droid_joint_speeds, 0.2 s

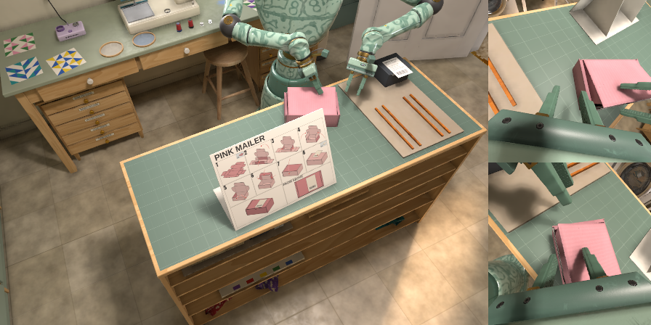R joints 72 2 -87 87 75 -68 1, 437 175 103, 19 53 -83, 93 17 32, 48. L joints 14 76 -32 133 49 -59 74, 430 308 111, 64 -16 -76, -11 -99 11, 38. Torso joints 348. Base. Camera 1644 224 1220, -56 -18 -81, -26 96 -4

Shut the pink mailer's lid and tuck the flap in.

[0.02, -0.14, 0.09, -0.48, 0.91, -0.20, -0.33, 0.57, 0.33, 0.07, -0.01, -0.30, 1.08, 0.18, -0.47, 0.66, 0.000, 0.000, 0.000, 0.00]
